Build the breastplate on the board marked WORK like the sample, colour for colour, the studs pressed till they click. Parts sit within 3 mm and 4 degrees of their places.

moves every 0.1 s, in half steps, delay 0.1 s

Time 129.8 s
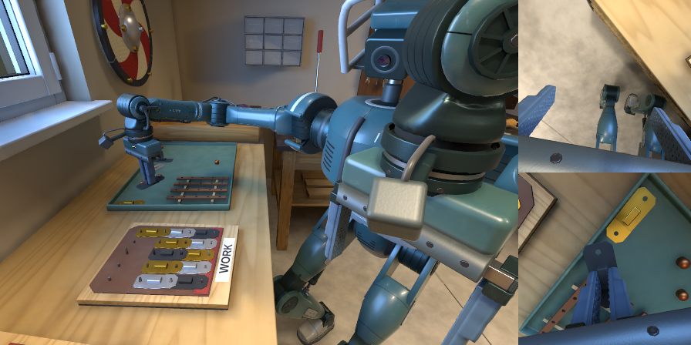C527 R422593411500600500421500561011e465557469 L532553291499600500441500581110e606511284

R518498431500538500500
R518500431500538500500
R518500434500536500500
R518502434500536500500
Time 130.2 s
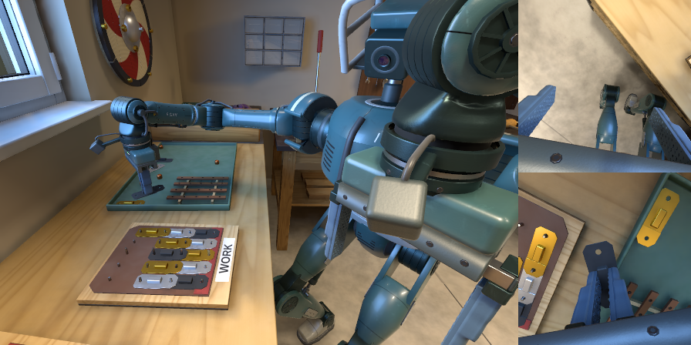C527 R426592395500600500443500582011e461557456 L532553291499600499441500581110e606511284

R518502434500538500500
R518506434500538500500
R518508434499536501500
R520514435499536501500
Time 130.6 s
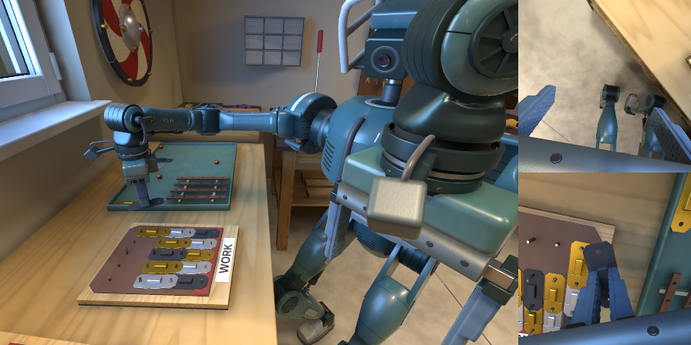C527 R430593383501600500464500593011e460558448 L532553291499600499441500581110e606511284

R518520439500536500500
R514530446500534500500
R511536458500532500500
R507534473500526500500
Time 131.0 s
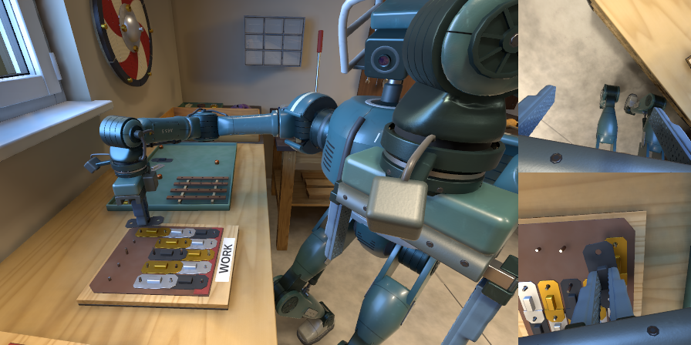C527 R433597370500600500489500599011e460560438 L532553291499600499441500581110e606511284

R504528487500516500500
R501516499500508500500
R500504500
hold
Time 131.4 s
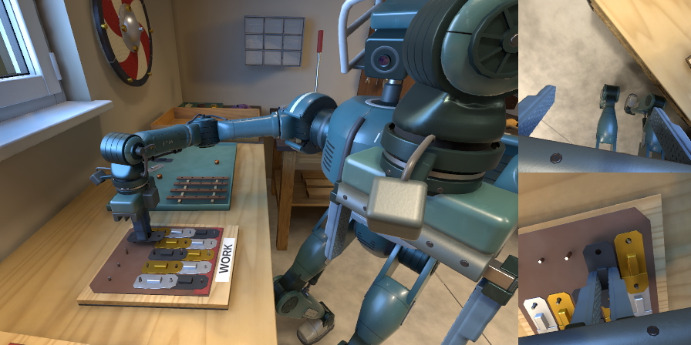C527 R435603366500600500503500600011e460562435 L532553291499600499441500581110e606511284

hold
R500504500
R500508500
R500514500
R500514500
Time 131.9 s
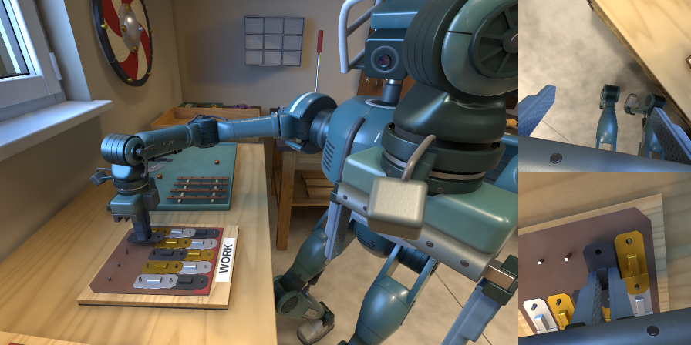C527 R434603366500600500502500600011e460563435 L532553291499600500441500581110e606511284

R500514500
R500514500
R500510500
R500506500
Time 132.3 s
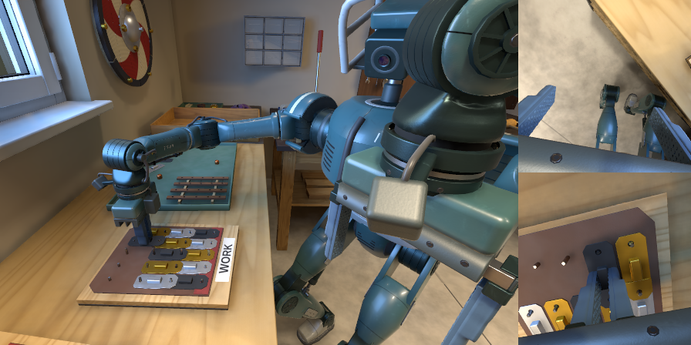C527 R434606366500600500502500600011e460564435 L532553291499600500441500581110e606511284

hold
hold
R500502500500500500510
R500502500501500499508
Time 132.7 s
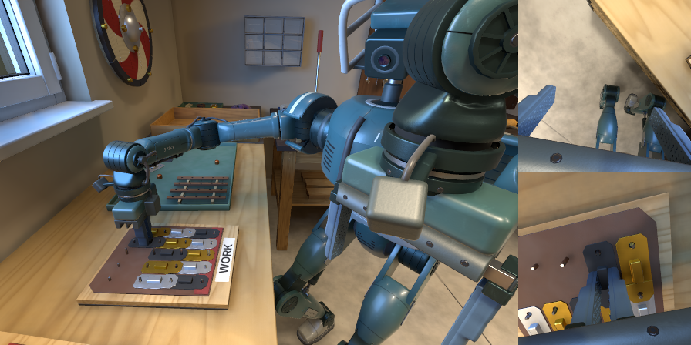C527 R434607366500600500502500600011e460564435 L532553291499600499441500581110e606511284

hold
hold
R500496500
R500490500
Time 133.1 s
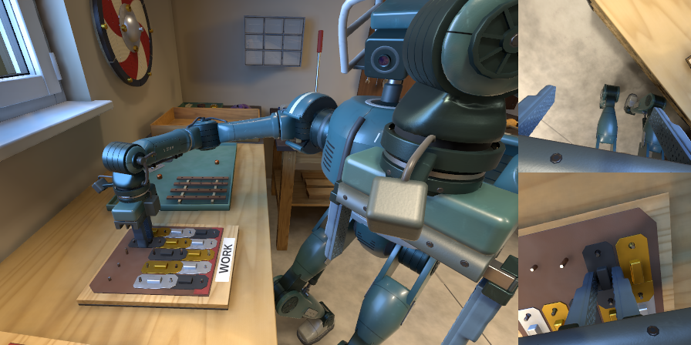C527 R434607366500600501502499600019e460564435 L532553291499600500441500581110e606511284

R500482500
R500470500
R499460504
R493452524499492501500
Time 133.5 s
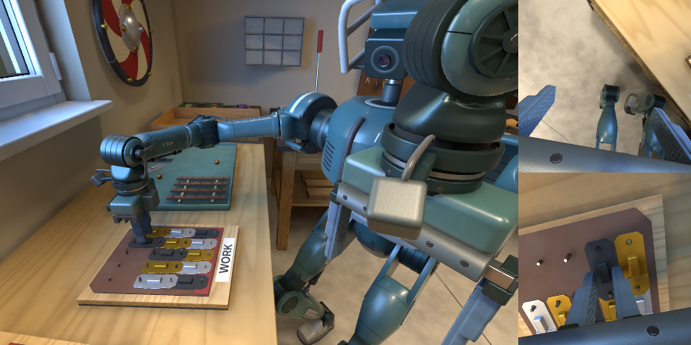C527 R434603366500600501502499600019e460563435 L532553291499600500441500581110e606511284

R484452549499482501500
R474464576500474500500
R467478595501470499500
R466490605500470500500
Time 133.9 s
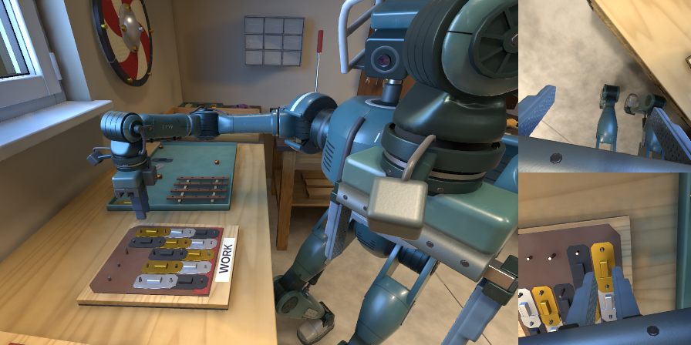C527 R430594378500600500488500599019e460559442 L532553291499600500441500581110e606511284

R467496606499470499500
R467500606500470500500
R466500605500470500500
R466500605500470500500
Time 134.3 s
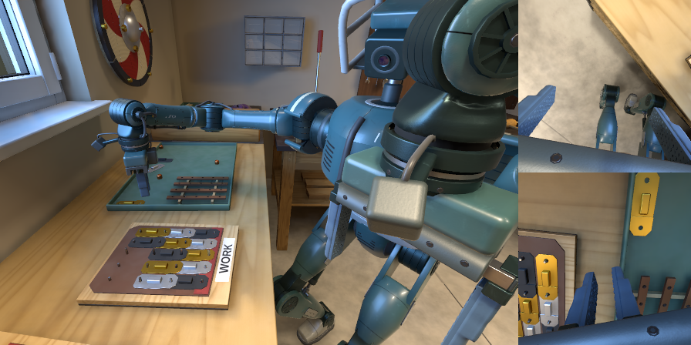C527 R422593403500600500464500593019e463558463 L532553291499600500441500581110e606511284

R466500605500470500500
R466500605500468500500
R466500605500468500500
R465500606501470501500
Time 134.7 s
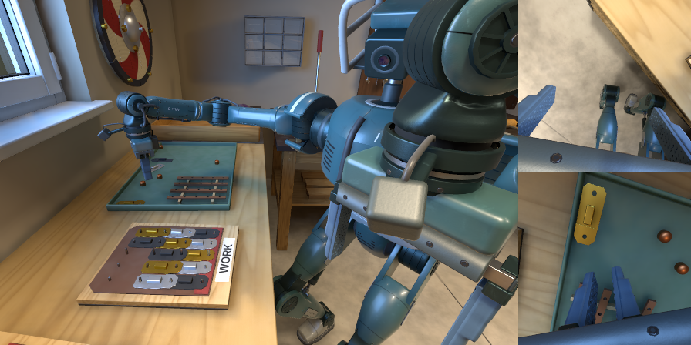C527 R415593426500600499444501583019e468557476 L532553291499600500441500581110e606511284

R466500605501470501500
R466500605500470500500
R465502606500468500500
R466508605501468501500
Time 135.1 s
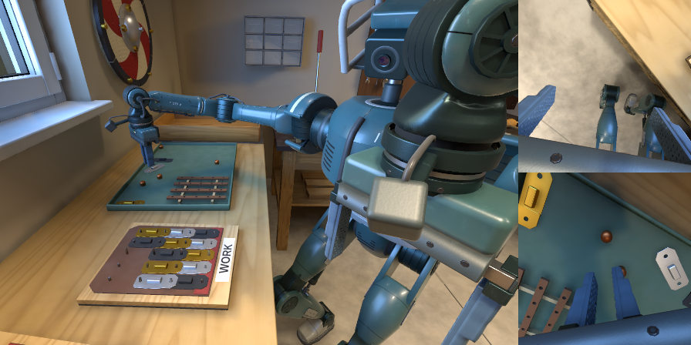C527 R409593445500600499429501571019e471556482 L532553291499600500441500581110e606511284

R466514602501470501500
R469526593500472500500
R474540579500474500500
R483544551501478501500
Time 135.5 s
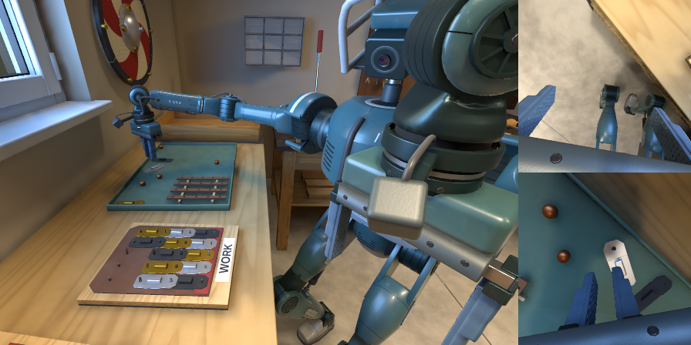C527 R402597466501600499416501554019e473556485 L532553291499600500441500581110e606511284

R491540525501484501500
R497524508
hold
hold
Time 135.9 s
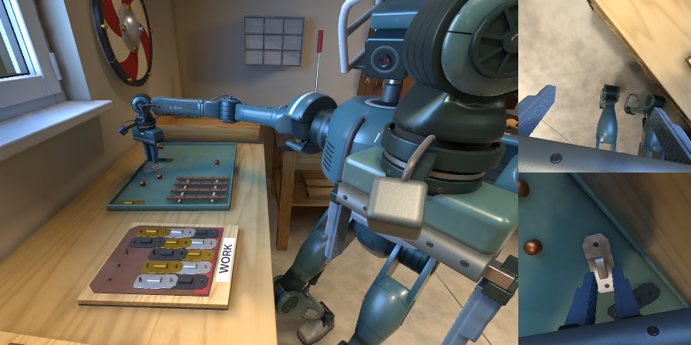C527 R401604471500600500411500546019e474558485 L532553291499600500441500581110e606511284

hold
R501508496
R504516493
R504522496
R503524500
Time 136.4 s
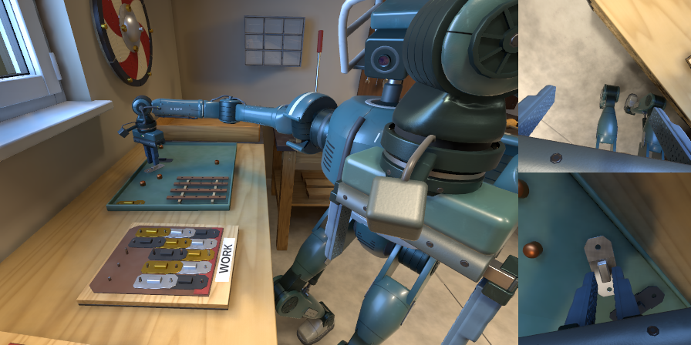C527 R401606470500600500411500546019e474558486 L532553291499600500441500581110e606511284

R500520500
R500514500
hold
R500504500
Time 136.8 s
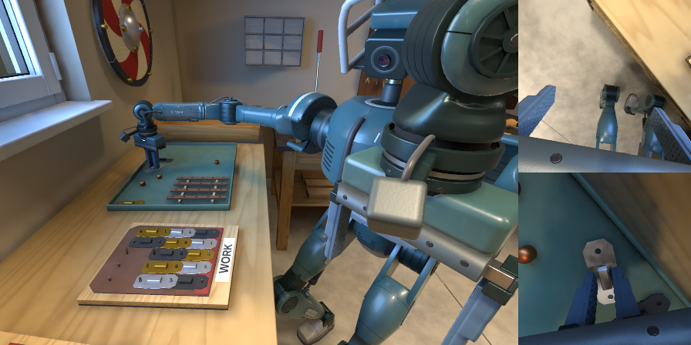C527 R401610470500600500411500546019e474559486 L532553291499600500441500581110e606511284

R500502500
R500500500500500500481
hold
hold
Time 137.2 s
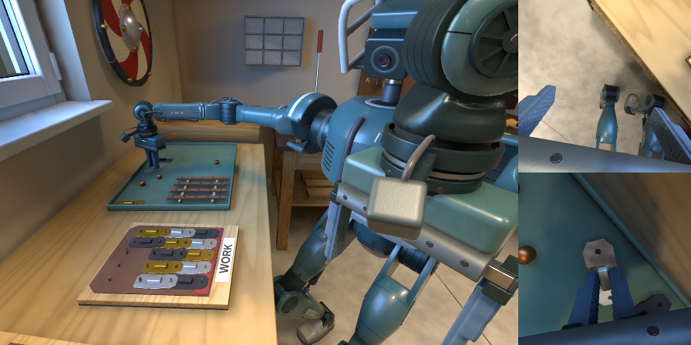C527 R401610470500600500411500546012e474559486 L532553291499600499441500581110e606511284

hold
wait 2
R500492500
R500482500
R500468500
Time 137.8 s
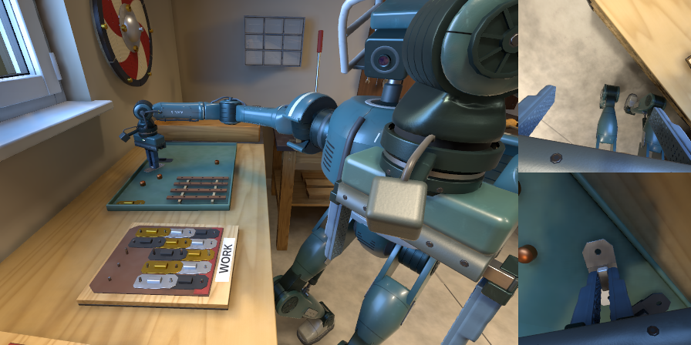C527 R401609470500600500411500546011e474559486 L532553291499600499441500581110e606511284

R500458497500498500500
R503450489500488500500
R507446476500476500500e496480499
R513452453500466500500
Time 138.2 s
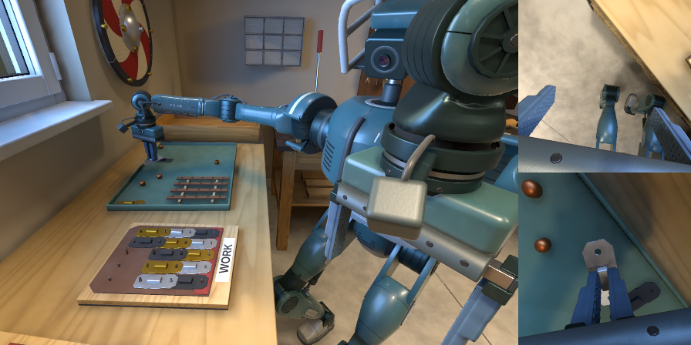C527 R402600469500600500409500541011e474557486 L532553291499600499441500581110e606511284

R518462436500462500500
R523476424501460499500
R524486419500460497500
R526494418499462499500
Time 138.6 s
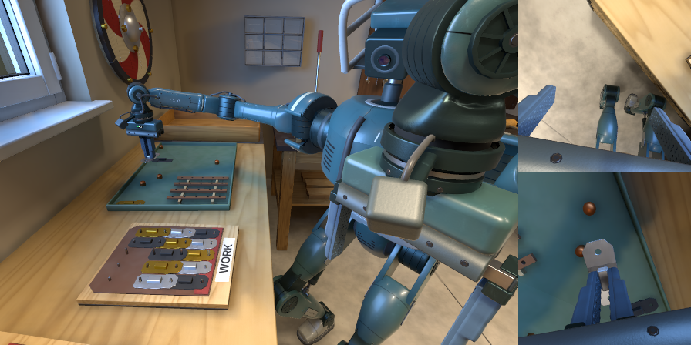C527 R406593453500600501401500511011e472555483 L532553291499600499441500581110e606511284

R524496419499462499500
R524498419500460500500
R523500418500460500500
R524502417500462500500
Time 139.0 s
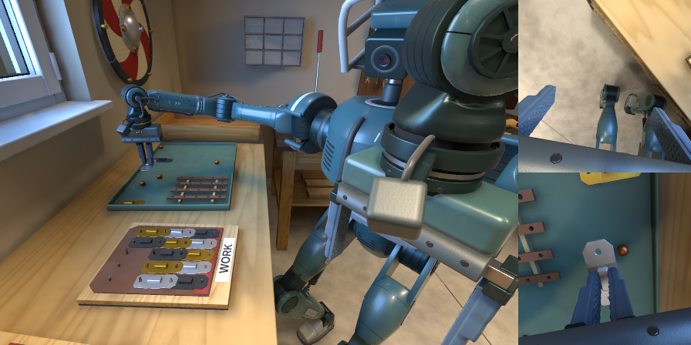C527 R411592438500600501401500485011e470555480 L532553291499600499441500581110e606511284

R524500419499462499500
R526500418499462499500
R524500419497462500500
R524500419499462501500
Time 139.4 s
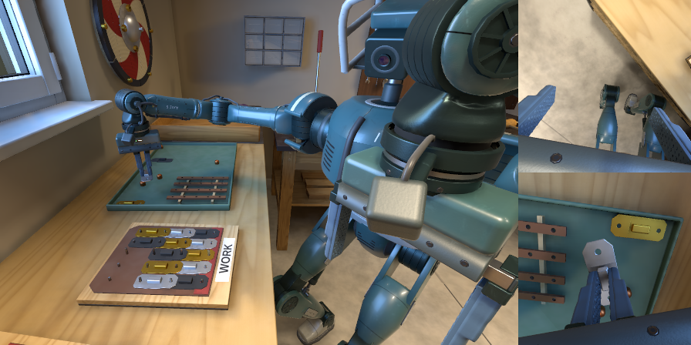C527 R416592420500600500409501459011e467556473 L532553291499600499441500581110e606511284

R524500419500460500500
R524500419500460500500
R523500418499462499500
R523500418499462499500
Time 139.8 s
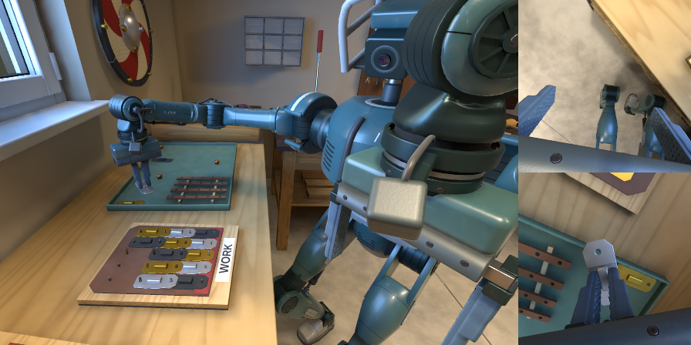C527 R421592403500600500425500434011e463557464 L532553291499600499441500581110e606511284

R524500419500462500500
R524500419499460501500
R524500419499462501500
R524500419500462500500
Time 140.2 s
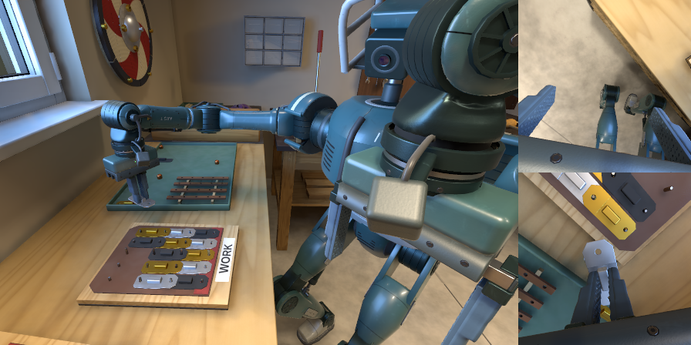C527 R427592384500600500449500414011e460557448 L532553291499600499441500581110e606511284

R524502419500460500500
R523506418499460501500
R523512421499462501500
R523522426500464500500
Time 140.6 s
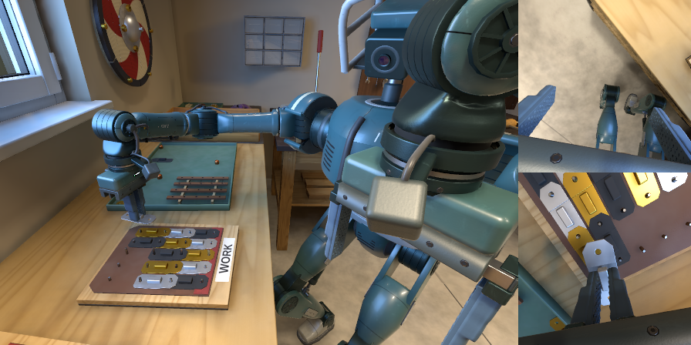C527 R431593369500600500473500404011e460556437 L532553291499600499441500581110e606511284

R518528436500466500500
R513532456500472500500
R507530479500482500500
R501520493497492500500
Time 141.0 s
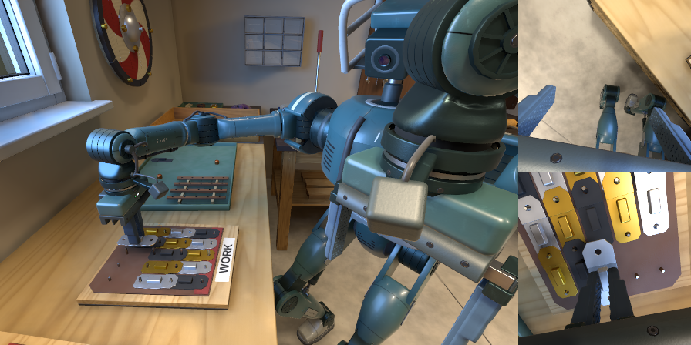C527 R435599357500600501495501400011e461558426 L532553291499600499441500581110e606511284

hold
R499498501500500500500
hold
R500500500
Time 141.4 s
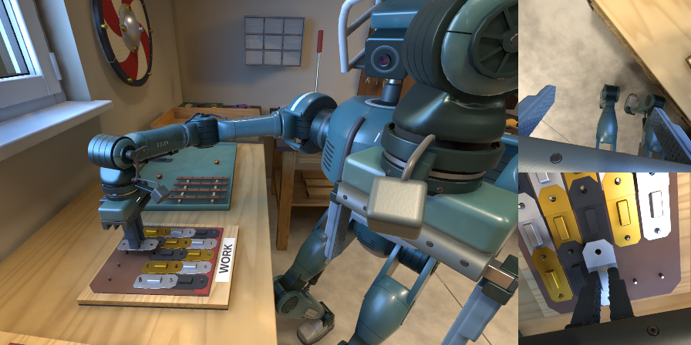C527 R434600357500600500497500400011e461559426 L532553291499600499441500581110e606511284

hold
R503504500
R503508500500498500500
R501514501
R499516501
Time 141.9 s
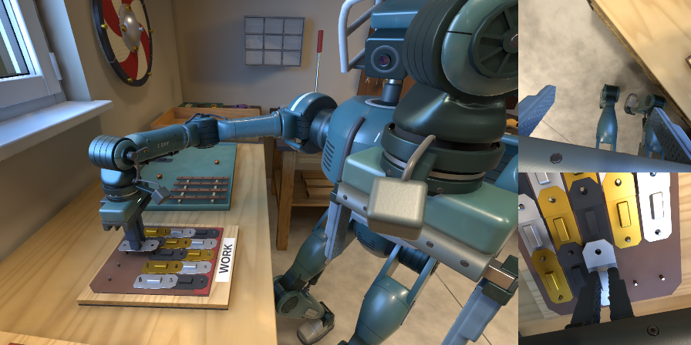C527 R435601357500600500498500400011e461559426 L532553291499600500441500581110e606511284

R500516500
R500516500
R500516500
R500516500
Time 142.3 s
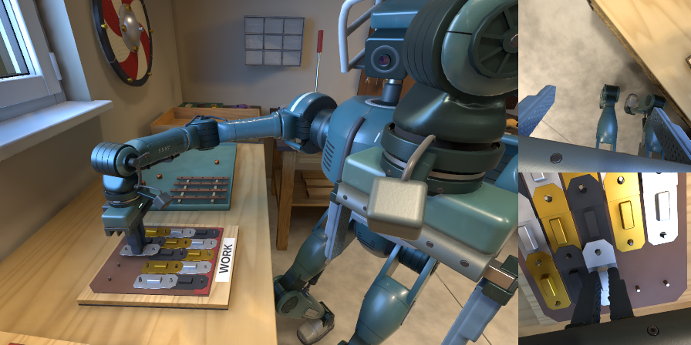C527 R435605357500600500498500400011e461561426 L532553291499600500441500581110e606511284

R500512500
R500506500
R500502500
hold
hold
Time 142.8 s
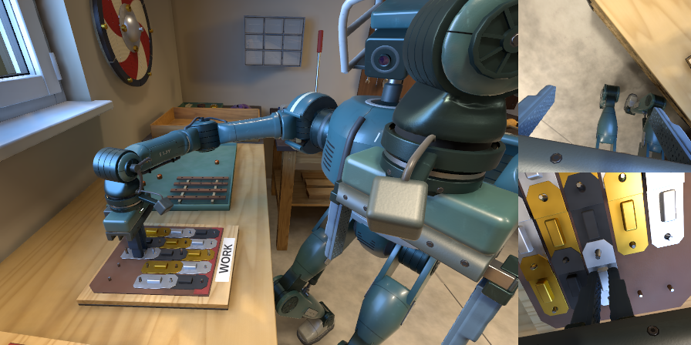C527 R435607357500600500498500400011e461562426 L532553291499600499441500581110e606511284

R500502500501500499510
R500502500500500500508
hold
hold
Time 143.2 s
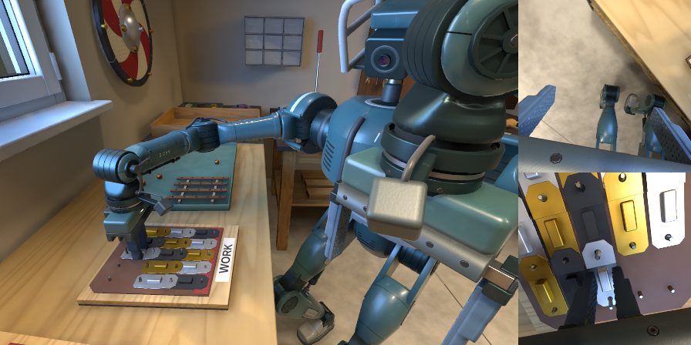C527 R435607357500600500498500400019e461562426 L532553291499600500441500581110e606511284

R500494500
R500486500
R499474499
R499464499
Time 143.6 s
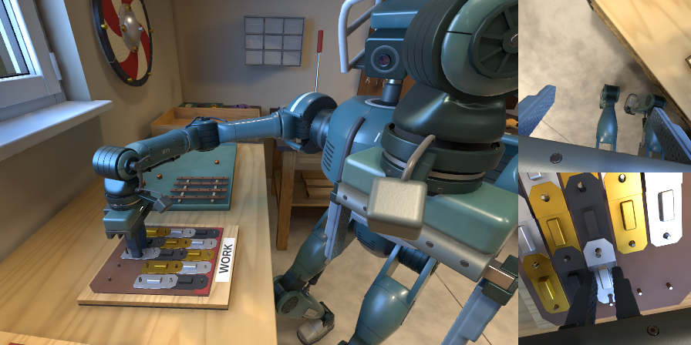C527 R435606357500600500498500400019e461561426 L532553291499600500441500581110e606511284

R499458507501508499500
R497460517500520500500
R493466533500530500500
R487474547500534500500
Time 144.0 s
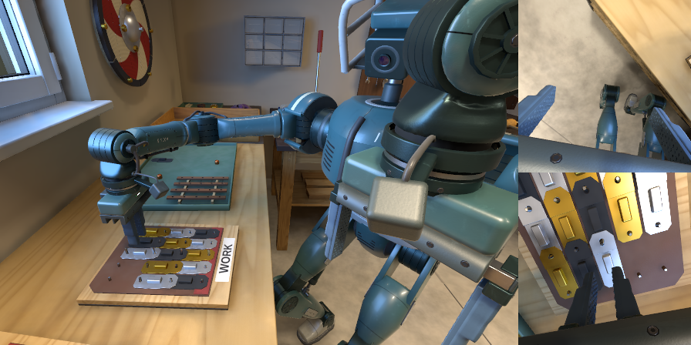C527 R434596360500600500486500401019e461557429 L532553291499600500441500581110e606511284

R484482558501538499500
R484488561500540500500
R486492562500540500500
R486496562501540499500
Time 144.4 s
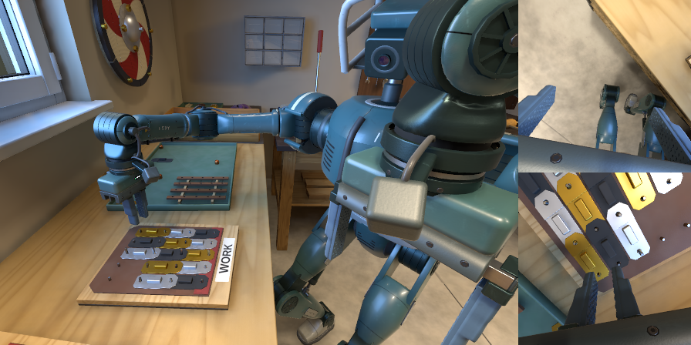C527 R431593371500600500462500408019e460557437 L532553291499600500441500581110e606511284

R486498562501540499500
R484498561500538500500
R483498562500538500500
R484500564500540500500
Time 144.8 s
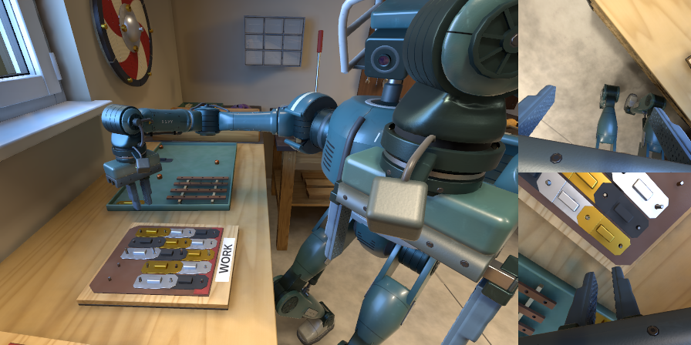C527 R428593384500600500437500422019e460557448 L532553291499600500441500581110e606511284

R486502562500540500500
R486502562500540500500
R484500561500540500500
R484498561501538499500
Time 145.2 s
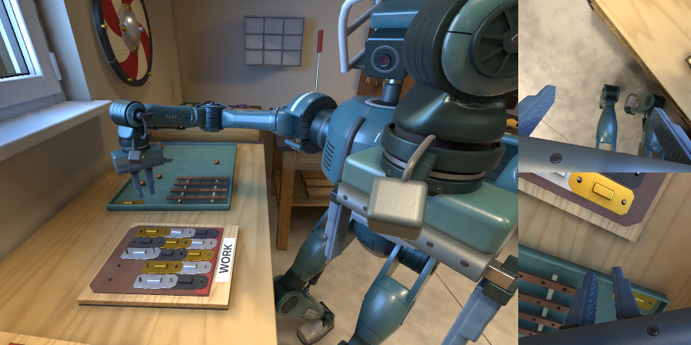C527 R425593398500600500417500444019e462558459 L532553291499600500441500581110e606511284

R486500562501538499500
R484500564500540500500
R484500564500540500500
R484500561500538500500
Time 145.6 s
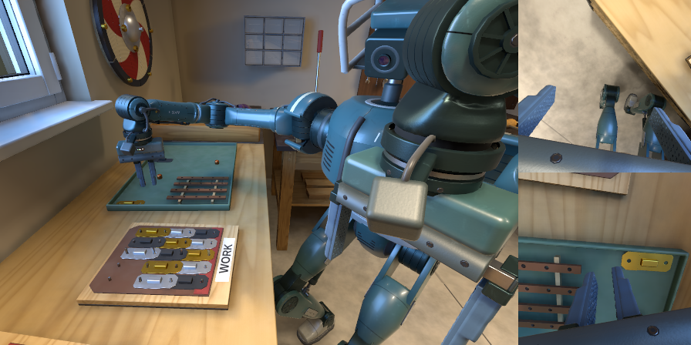C527 R421593411500600500404500470019e464558468 L532553291499600500441500581110e606511284

R484500561500538500500
R483500562501540501500
R484500564503540500500
R486500562501538499500
